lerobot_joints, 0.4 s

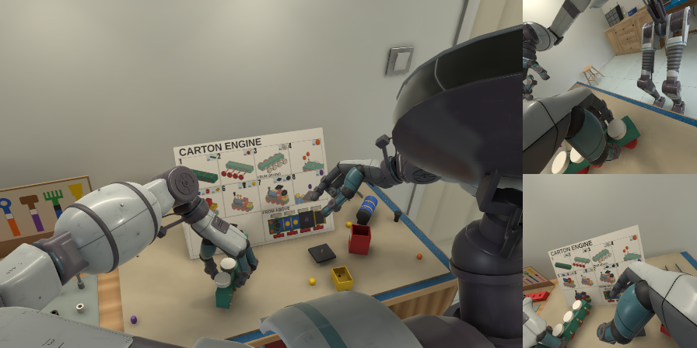R joints 100 65 -77 131 59 -48 103, 627 -83 207, -4 75 -66, 97 -14 -22, 39, tips 22 17 154, 21 98 155, 9 55 92. L joints 103 55 -84 107 115 -73 -75, 592 168 76, -1 0 -100, 49 87 -1, 37, tips 22 -30 153, 33 -88 154, 9 -86 154. Torso joints 419. Base. Camera -66 326 822, 78 -28 -56, -33 -94 2
{"right_j1.pos": 100.2, "right_j2.pos": 65.2, "right_j3.pos": -77.1, "right_j4.pos": 131.3, "right_j5.pos": 58.9, "right_j6.pos": -47.6, "right_j7.pos": 103.4, "right_grip.pos": 33, "right_thumb_x.pos": 21.7, "right_thumb_y.pos": 17.1, "right_thumb_z.pos": 153.6, "right_index_x.pos": 21.4, "right_index_y.pos": 98.5, "right_index_z.pos": 155.1, "right_middle_x.pos": 8.9, "right_middle_y.pos": 54.5, "right_middle_z.pos": 92.2, "left_j1.pos": 102.7, "left_j2.pos": 54.8, "left_j3.pos": -84.3, "left_j4.pos": 106.6, "left_j5.pos": 115.1, "left_j6.pos": -73.5, "left_j7.pos": -74.6, "left_grip.pos": 31, "left_thumb_x.pos": 21.7, "left_thumb_y.pos": -29.7, "left_thumb_z.pos": 153.2, "left_index_x.pos": 33.4, "left_index_y.pos": -87.5, "left_index_z.pos": 154.3, "left_middle_x.pos": 9.1, "left_middle_y.pos": -86.5, "left_middle_z.pos": 154.4, "t1.pos": 418.7, "forward.pos": 0.0, "left.pos": 0.0, "turn_left.pos": 0.0}

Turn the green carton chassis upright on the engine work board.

{"right_j1.pos": 100.2, "right_j2.pos": 65.2, "right_j3.pos": -77.1, "right_j4.pos": 131.3, "right_j5.pos": 58.9, "right_j6.pos": -47.6, "right_j7.pos": 103.4, "right_grip.pos": 33, "right_thumb_x.pos": 21.8, "right_thumb_y.pos": 16.4, "right_thumb_z.pos": 153.6, "right_index_x.pos": 21.4, "right_index_y.pos": 98.9, "right_index_z.pos": 155.1, "right_middle_x.pos": 8.9, "right_middle_y.pos": 54.5, "right_middle_z.pos": 92.3, "left_j1.pos": 102.6, "left_j2.pos": 54.8, "left_j3.pos": -84.3, "left_j4.pos": 106.6, "left_j5.pos": 115.1, "left_j6.pos": -73.5, "left_j7.pos": -74.6, "left_grip.pos": 21, "left_thumb_x.pos": 21.8, "left_thumb_y.pos": -35.9, "left_thumb_z.pos": 153.3, "left_index_x.pos": 33.4, "left_index_y.pos": -80.9, "left_index_z.pos": 154.3, "left_middle_x.pos": 9.1, "left_middle_y.pos": -78.3, "left_middle_z.pos": 154.5, "t1.pos": 418.7, "forward.pos": 0.0, "left.pos": 0.0, "turn_left.pos": 0.0}
